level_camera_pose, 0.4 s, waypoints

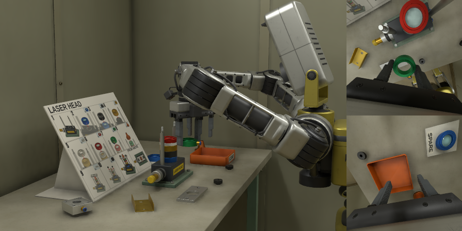R 100 335 1844, 0 100 1, -94 0 34, 68. L 47 295 1497, -1 100 0, 84 0 54, 54. Base. Camera 441, 0 14 99, 100 0 0
R525584711500600501406500534068 L512574624499600500584500554054 B500500500

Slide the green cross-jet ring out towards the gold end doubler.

R523574674500600500406500534068 L500587588499600500583501556045
